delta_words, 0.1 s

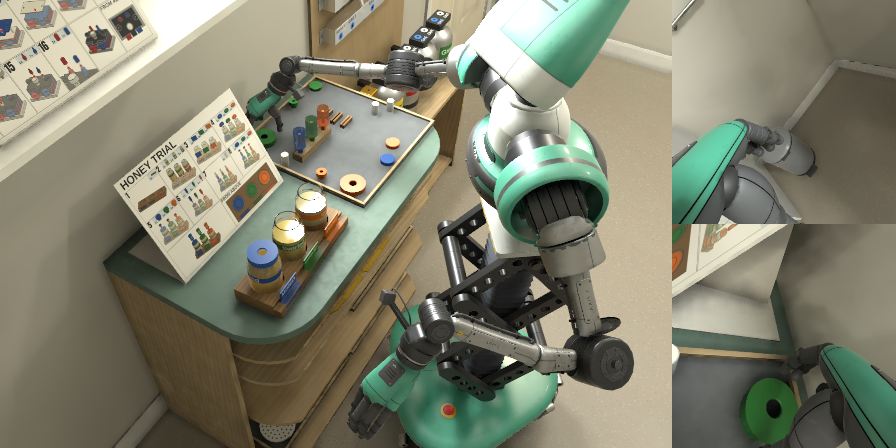R -219 1242 1475, 0 100 0, -92 0 -39, 82, tips 15 -2 124, 24 96 126, 6 96 125, -10 40 66, -22 39 60. L 71 1113 550, 1 100 -1, 79 0 61, 96, tips 15 12 123, 21 -106 124, 4 -106 125, -12 -107 122, -28 -104 102. Base. Camera 2083, 0 74 67, 100 1 0

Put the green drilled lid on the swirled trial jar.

R down 13 tipaway 0 open 1t500500500i500500499m501500500r500500500l501499499 L right 0 B500500500
